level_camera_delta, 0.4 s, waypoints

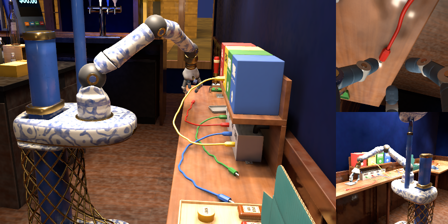R 133 407 1765, 6 91 40, -94 -8 32, 41, tips 0 -28 146, 25 14 147, -25 14 147. Base. Camera 503, 0 29 96, 100 -1 0

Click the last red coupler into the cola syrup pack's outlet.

R499555538502490500501i500500500m500500500
